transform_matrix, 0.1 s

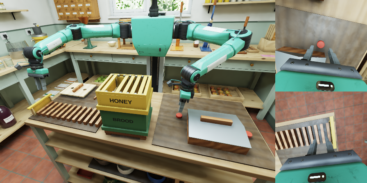R 737 -567 185, 21 0 -98, 1 -100 0, 30. L 610 266 92, 0 -10 -99, -100 0 0, 52. Camera 1273 218 587, -81 -25 -52, -27 96 -4
right matrix: 0.978 0.007 0.211 0.737 0.007 -1.000 0.004 -0.567 0.211 -0.003 -0.978 0.185; gripper: 0.030
left matrix: 0.005 -1.000 -0.002 0.610 -0.995 -0.005 -0.100 0.266 0.100 0.003 -0.995 0.092; gripper: 0.052

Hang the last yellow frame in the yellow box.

right matrix: 0.973 0.006 0.230 0.738 0.006 -1.000 0.001 -0.611 0.230 0.001 -0.973 0.171
left matrix: 0.005 -1.000 -0.002 0.610 -0.995 -0.005 -0.102 0.266 0.102 0.003 -0.995 0.092
